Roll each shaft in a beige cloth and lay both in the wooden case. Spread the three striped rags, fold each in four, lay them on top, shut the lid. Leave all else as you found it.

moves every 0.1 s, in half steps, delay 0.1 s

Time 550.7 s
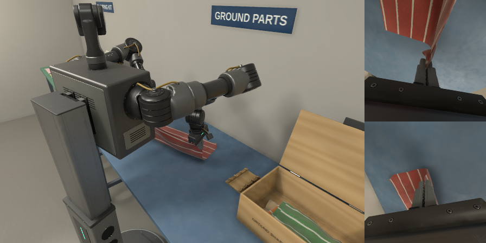C529 R523672485516596521440527425002e561569458 L441672550495594534440524424002e430562568

R470550464e495574505 L472550464
R472550463e492562511 L472548463498500500500
R472548464500500502500 L472548463498500500500
R471546466 L472546464496500501500
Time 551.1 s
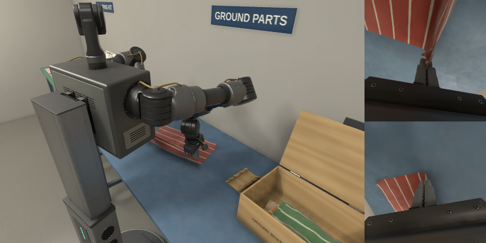C529 R518682478516596521440526424002e560582460 L435682543494594533440523423002e434574565

R473538471 L475538469
R477534471498500500500 L477534471496502499500
R480528474 L478528474496502499500
R480526474498500502500 L480526474494500499500
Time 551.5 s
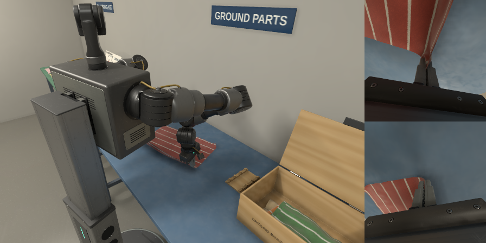C529 R513690472515597520440525424002e557592461 L431689537494595530439521423002e436584563

R482524474 L480524474494500499500
R484522477 L482522476
R485516481 L485516481498500500500
R487514483 L487512483
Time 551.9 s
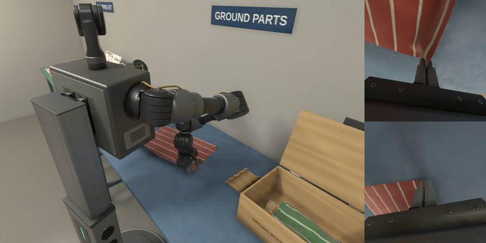C529 R509694467515597519440524424002e555598462 L427694532495596527439519423002e436591563

R488510486 L488510486
R488508486 L488508486
R488506486 L490506486
R494504491 L494504491
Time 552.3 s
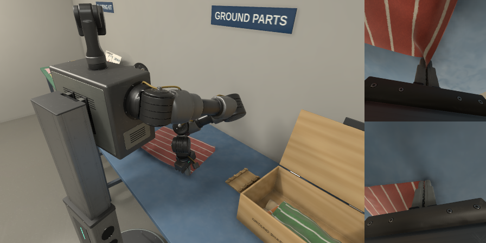C529 R507696465515597519440524424002e553602463 L424696529494596527439518423002e437594561

hold
hold
R500504500
hold
R498504498498500500510 L498502498498500500510
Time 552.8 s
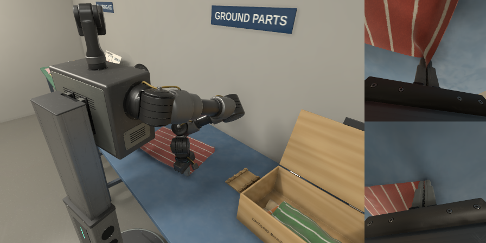C529 R506696464515597520440524424002e551603464 L424696528495596527439519423002e438596560

R497504495498500500508 L497502495498500500508
R495504493498500500516 L495502493500500500516
R495504491 L493500493
R494500491500500500516 L494498491500500500516
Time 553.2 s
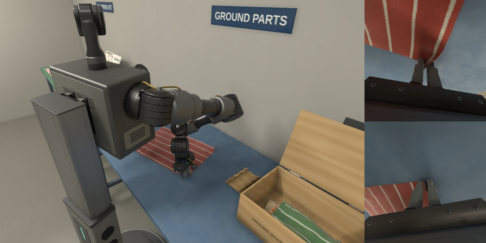C529 R505697463515597519440524424010e550604465 L423696528495596527439518423010e438596559

R494500491 L493498493
R490502488500500502509 L493500493500500502508
R490502488 L493500493
R490504486500500502508 L494500491500500500508
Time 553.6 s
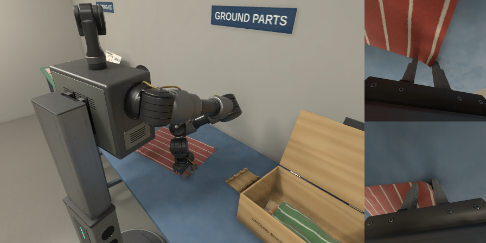C529 R505696462515597519440524424034e549604467 L422696526494596527439518422034e439597558

R490504486 L494498491
R490506486 L494500491
R490506486
R492498488 L497492495
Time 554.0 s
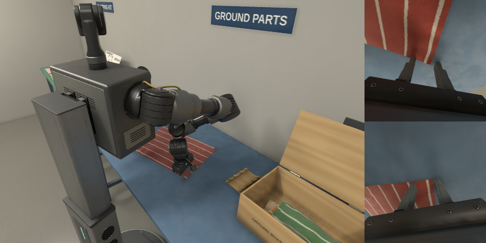C529 R504696461515597520440525424040e547605468 L421696525494596527439518423041e440598557

R492484488e474480534 L497480495
R495470493e462456554 L498466498
R498458500e459442558 L500460500
R505458509496502499500e493446525 L505460509498500500500
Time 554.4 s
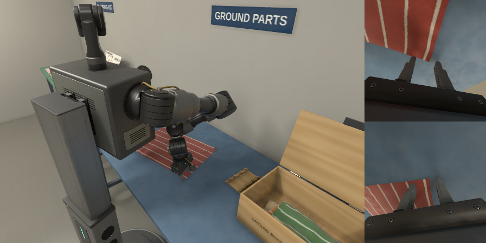C529 R503693459514597520440524424042e543601474 L421693524494596527439518423042e442596556

R515462521493500503500e543446477 L515464519494500499500e474442534
R529470534491500505503e582442439 L527468533490502498503
R538474547490500508500 L539472544488502498500
R541474556490500508500e580452415 L543474552486500498500e386454583
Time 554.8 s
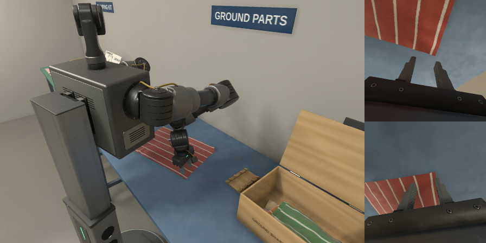C529 R505686463513598516439520423042e548590473 L423685528495597523439516422042e438585562

R540474558490500510500e565466418 L545476557484500497500e371472574
R540472558490500508500e548468435 L542476558483502495500e377482561
R542474558490500508500e532464457 L544476559485502495500
R543474556490500508503 L545476557485502495503
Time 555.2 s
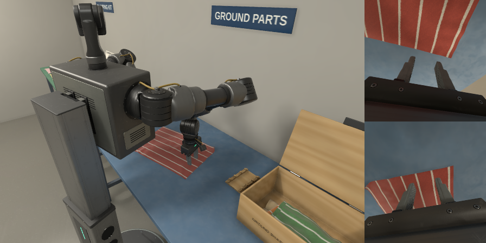C529 R514681474507599509438511422045e561582458 L432680538497599513439509421045e415578576

R543476554490500508500 L545476553485500495500
R538478547490500508500 L540480548487500496500
R530484538493500507500 L530484538490500498500
R518488526 L518490524494502499500
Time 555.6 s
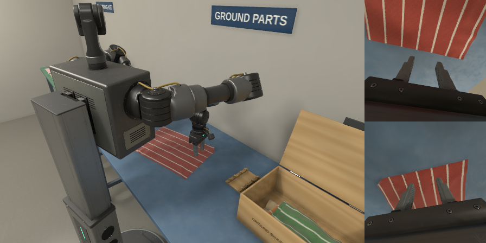C529 R522676485501600502438502422048e564575454 L441676549500600503439502421048e403573580

R508494512 L508494510
hold
hold
hold
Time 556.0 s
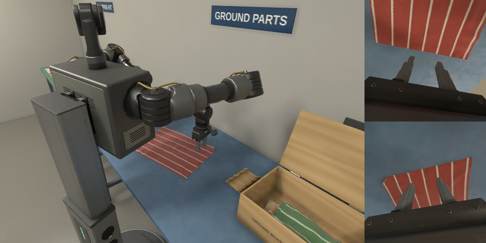C529 R524674488499600500438500422048e564574454 L443674552500600501438501422048e401571581

hold
hold
R500502500 L498502500
hold
hold
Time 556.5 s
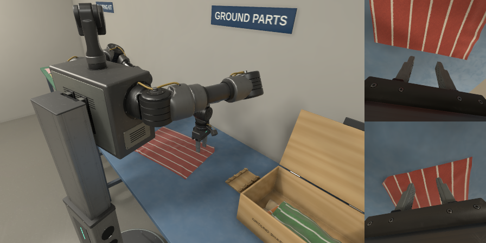C529 R524675488500600500438500422048e564574454 L443675552500600501438501422048e401572581

hold
R502514502 L502512502
R503528505 L505528505
R505546507 L507546505
R506552511 L511554506
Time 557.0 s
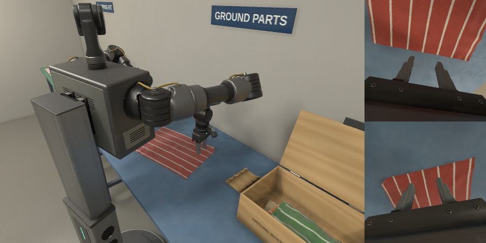C529 R525678489500600500438500422048e564576454 L444678553500600501438501422048e401574581

R506556509 L509556506
R505552507500500500500e490532510 L505552505
R502548502 L502546502
R500542502 L502544500
